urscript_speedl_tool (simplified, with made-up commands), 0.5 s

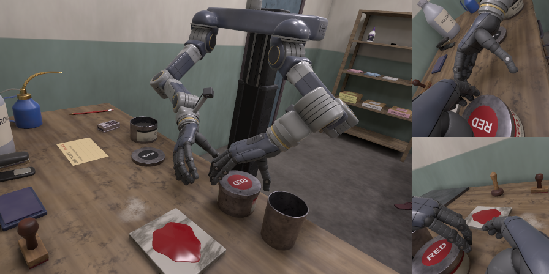R 45 337 549, 65 58 -49, -55 -9 -83, 96, tips 15 -18 120, 21 111 121, 4 112 122, -13 113 118, -28 110 98. L 118 334 501, -3 100 -1, 98 3 -21, 96, tips 15 17 120, 21 -106 124, 4 -107 125, -13 -102 121, -27 -99 105. Camera 1280, 5 41 91, 99 -11 0

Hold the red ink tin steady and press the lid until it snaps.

right: speedl(in_tool([0.000, 0.000, 0.000, 0.00, 0.00, 0.00]), a=5)
right: rq_move(0)
right: set_thumb([0.000, 0.000, 0.000])
right: set_index([0.000, 0.000, 0.000])
right: set_middle([0.000, 0.000, 0.000])
right: set_ring([0.000, 0.000, 0.000])
right: set_little([0.000, 0.000, 0.000])
left: speedl(in_tool([0.000, 0.001, -0.026, 0.00, 0.00, 0.00]), a=5)
left: rq_move(0)
left: set_thumb([0.000, -0.003, 0.003])
left: set_index([0.000, 0.000, 0.000])
left: set_middle([0.000, 0.000, 0.000])
left: set_ring([0.000, -0.004, 0.000])
left: set_little([-0.001, -0.009, -0.005])
